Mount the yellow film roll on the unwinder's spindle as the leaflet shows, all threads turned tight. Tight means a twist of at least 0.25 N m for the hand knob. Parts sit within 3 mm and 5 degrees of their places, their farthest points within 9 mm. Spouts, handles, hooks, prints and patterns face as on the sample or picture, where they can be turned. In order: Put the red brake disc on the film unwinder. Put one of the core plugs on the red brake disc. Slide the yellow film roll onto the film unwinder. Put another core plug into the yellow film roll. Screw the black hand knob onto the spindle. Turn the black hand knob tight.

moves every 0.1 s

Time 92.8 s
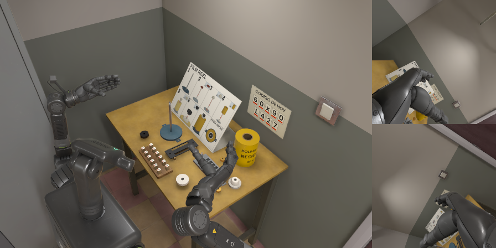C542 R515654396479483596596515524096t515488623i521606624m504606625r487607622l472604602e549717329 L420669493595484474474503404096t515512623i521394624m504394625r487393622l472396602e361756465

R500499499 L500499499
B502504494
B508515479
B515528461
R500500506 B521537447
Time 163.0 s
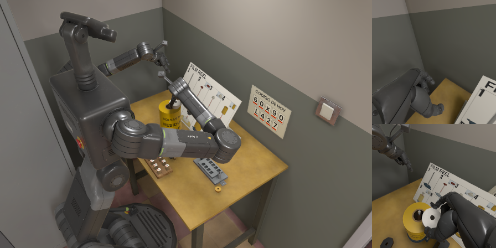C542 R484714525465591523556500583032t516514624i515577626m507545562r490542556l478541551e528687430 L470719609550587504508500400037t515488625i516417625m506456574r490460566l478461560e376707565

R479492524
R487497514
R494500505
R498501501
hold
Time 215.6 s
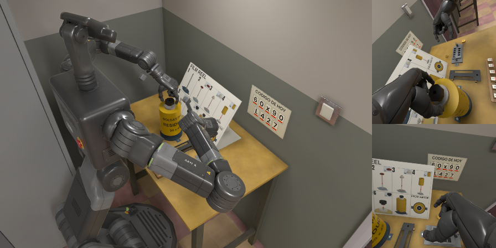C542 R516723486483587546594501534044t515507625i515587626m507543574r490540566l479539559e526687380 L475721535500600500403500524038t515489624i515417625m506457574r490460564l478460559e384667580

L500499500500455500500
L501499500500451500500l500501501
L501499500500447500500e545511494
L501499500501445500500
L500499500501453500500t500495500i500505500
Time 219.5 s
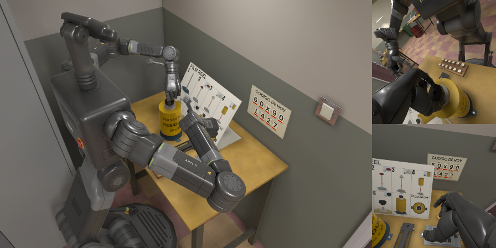C542 R516723486482587546594501534044t515507625i515587626m507543574r490540566l479539559e526687380 L476721535500600499501501600024t515480624i515427625m506455563r489458556l478458551e406671577

L499498500500540500500
L499499500500541500500
L498498500500539500500
L498498500500526500500
hold
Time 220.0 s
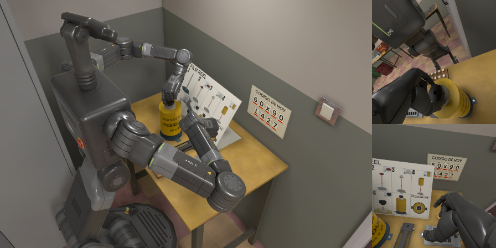C542 R516723486482587546594501534044t515507625i515587626m507543574r490540566l479539559e526687380 L476721535499600499561501579024t516480624i516427625m506455563r489458556l478458551e421670572

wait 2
Lt501487497i501514497
Lt500499500i500501500
Lt500501500i500499500
L499498500500497500500t500501500i500498500
L499498500501479500500t501501500i501498500e485498507
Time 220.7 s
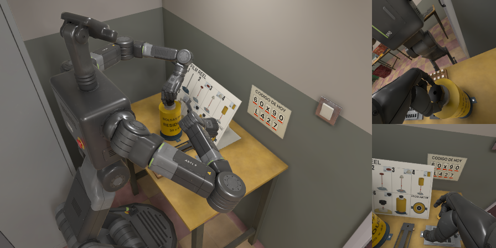C542 R516723486482587546594501534044t515507625i515587626m507543574r490540566l479539559e526687380 L476721535499600499561501579028t515482624i515424625m506455563r489458556l478458551e421670571

L499499500501459500500t501502500i501498500
L498499501500447499500t500508500i500492500m500501504r500502502l500501501e454499517
L498499501499445499500t500509500i499492500m500502507r500502506l501502505
L498499500500445499500t499506500i499494500m500501508r500501505l500501503
L499500499500446500500t500501500i500499500m500500506r500500503l501501505e453494509
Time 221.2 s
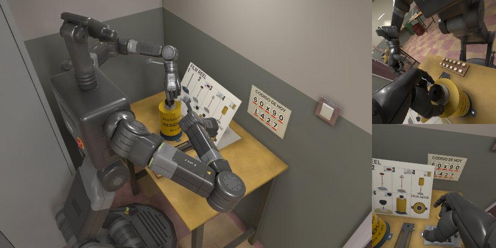C542 R516723486482587546594501534044t515507625i515587626m507543574r490540566l479539559e526687380 L476721535500600500481500598040t515491624i515416625m506457569r490460560l478460555e401670578

L499499499500448500500i500501500m500500505r500500502l501501504
L499499499499450499500l501501503
L499499499499454499500i500501500r500500502l500500502
L499499499500458499500r500500502
L500499499500459500500r500500502
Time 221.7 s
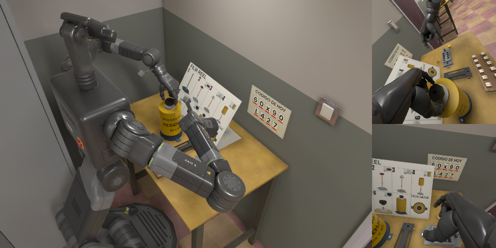C542 R516723486483587546594501534044t515507625i515587626m507543574r490540566l479539559e526687380 L476721535500600500414500550038t515490624i515417625m506457574r490460563l478461559e385665580

L500499499500459500500r500500502l501500501
L500499499500458500500r500500502
L500499500500456500500
L501499500500450500500
L501499500501447500500
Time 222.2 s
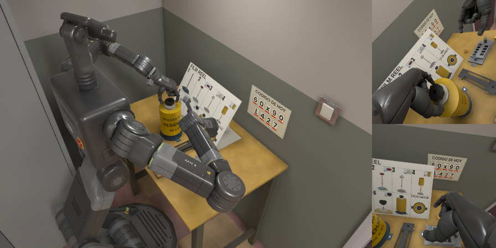C542 R516723486483587546594501534044t515507625i515587626m507543574r490540566l479539559e526687380 L475721535500600499403499476038t515490624i515417625m506457574r490460566l479461560e390669580

L501498500501445499500
L500499500501453500500t500495500i500505500
L500499499501470500500e534505492
L499500500501487501500i500505500
L498501501500496501500t500496500i500505500
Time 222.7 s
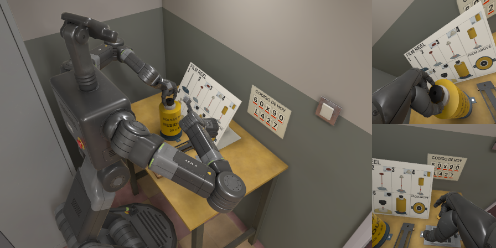C542 R516723486482587546594501534044t515507625i515587626m507543574r490540566l479539559e526687380 L476721535501600500437501423032t515486624i515421625m506457574r490460566l479461560e409673576

L498501500i500505500
Lt500496500i500505500
Lt500496500i500501500
Lt500496500
Li500505499
Lt501488498i502515497m500500498r500500498l500500498
Lt502479495i503523494m500500497r500500497
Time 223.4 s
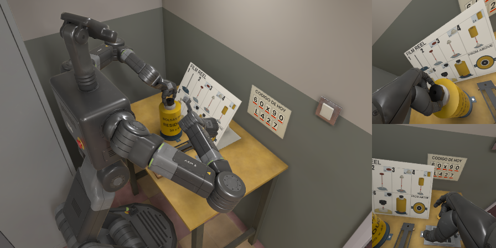C542 R516723486483587546594501534044t515507625i515587626m507543574r490540566l479539559e526687380 L476721535500600500438500422024t515481624i515426625m506457573r490460565l479461559e409673576

Lt502477494i503525493m500500497l501500497
Lt502476494i503525493m500500497r500500497
Lm500500497r500500497l501499497
Lm500500497
L499499500500502500500m500500497r500500497l500500498
L499499500500514500500m500500497l500500498
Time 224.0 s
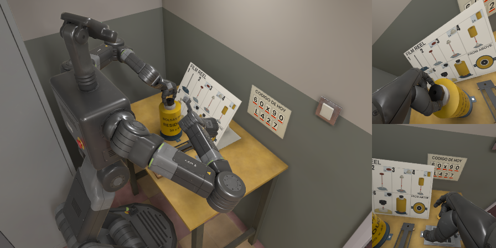C542 R516723486483587546594501534044t515507625i515587626m507543574r490540566l479539559e526687380 L476721535500600500436500423023t516480624i516427625m507457567r490460560l479460555e409673576

L499499500500529500500m500500497r500499497l500500498
L499499500500538499500
L499499500500540499500m500499498r500499498l500499498e460489507
L499499499500541500500
L499499499500540500500
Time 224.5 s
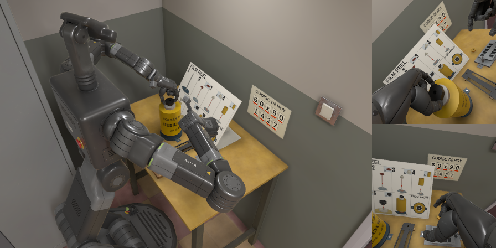C542 R516723486483587546594501534044t515507625i515587626m507543574r490540566l479539559e526687380 L476721535500600501402500480024t516480624i516427625m507456564r490459557l478459552e392669579

L499499499499541500500m500499499r500499499l500499499
L499499499499540500500
L499499499499541499500
L499499499500540499500
L499499500500540500500
